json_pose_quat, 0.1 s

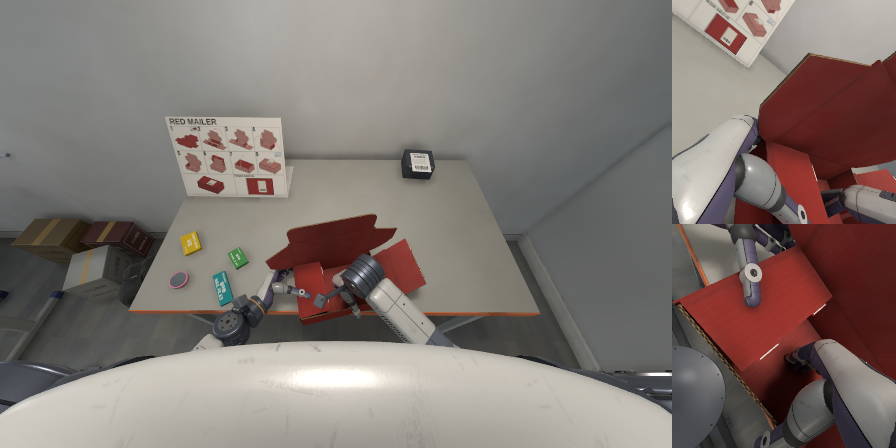R 302 -35 819, -35 -20 -91, 79 46 -40, 96, tips 16 -10 123, 21 104 125, 4 101 126, -13 107 121, -28 104 103. L 365 96 862, 27 -93 -26, -95 -31 11, 96, tips 15 17 120, 21 -105 124, 4 -106 125, -12 -107 121, -28 -104 102. Base. Head 0 56. Camera 119 0 1496, 56 0 -83, 0 -100 0
{"right": {"position": [0.302, -0.035, 0.819], "rotation": [0.106, -0.490, -0.847, 0.177], "gripper": 0.096, "thumb": [0.016, -0.010, 0.123], "index": [0.021, 0.104, 0.125], "middle": [0.004, 0.101, 0.126], "ring": [-0.013, 0.107, 0.121], "little": [-0.028, 0.104, 0.103]}, "left": {"position": [0.365, 0.096, 0.862], "rotation": [0.393, 0.660, -0.439, 0.466], "gripper": 0.096, "thumb": [0.015, 0.017, 0.120], "index": [0.021, -0.105, 0.124], "middle": [0.004, -0.106, 0.125], "ring": [-0.012, -0.107, 0.121], "little": [-0.028, -0.104, 0.102]}, "base": [0.000, 0.000, 0.000], "head": [0.000, 0.976]}

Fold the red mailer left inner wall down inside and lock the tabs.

{"right": {"position": [0.302, -0.036, 0.820], "rotation": [0.111, -0.490, -0.845, 0.184], "gripper": 0.089, "thumb": [0.015, -0.003, 0.126], "index": [0.021, 0.096, 0.126], "middle": [0.004, 0.098, 0.125], "ring": [-0.013, 0.098, 0.122], "little": [-0.028, 0.097, 0.106]}, "left": {"position": [0.365, 0.096, 0.860], "rotation": [0.390, 0.661, -0.440, 0.467], "thumb": [0.011, 0.015, 0.120], "index": [0.021, -0.109, 0.123]}, "head": [-0.002, 0.976]}
